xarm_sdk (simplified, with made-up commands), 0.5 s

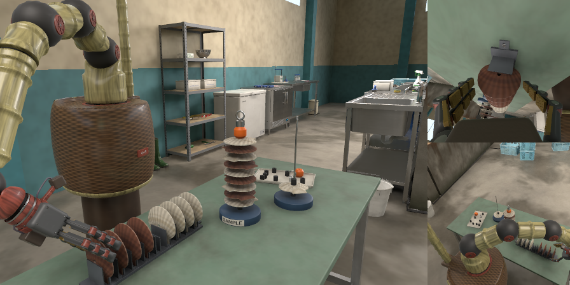R 444 -450 88, 27 63 -72, -96 13 -25, 116. Base. Camera 986 -879 490, -46 85 -24, 88 47 -2
arm.set_servo_cartesian([444.2, -450.0, 88.4, -161.1, 40.0, -85.0])
arm.set_gripper_position(744)
base.move(0.0, 0.0, 0.0)

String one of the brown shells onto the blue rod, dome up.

arm.set_servo_cartesian([450.5, -450.4, 60.5, -160.9, 39.6, -85.2])
